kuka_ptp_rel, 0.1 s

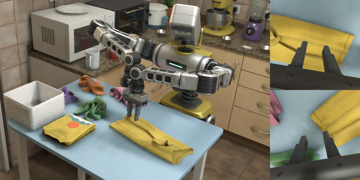R joints 121 40 -111 130 -78 73 -64, 334 -114 93, 12 3 -99, 50 86 9, 34. L joints 104 13 -97 92 -83 86 72, 440 -3 96, 13 3 -99, -10 -99 -4, 34. Torso joints 393. Base. Camera 1507 774 906, -72 -52 -46, -61 79 6

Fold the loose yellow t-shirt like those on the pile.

R: PTP_REL {A1 -0.23, A2 -0.32, A3 -0.63, A4 0.14, A5 -0.04, A6 -1.10, A7 -3.10}
L: PTP_REL {A1 -0.85, A2 -4.01, A3 -0.17, A4 -5.30, A5 0.67, A6 0.68, A7 -1.58}
SET_torso({t1 1.7})
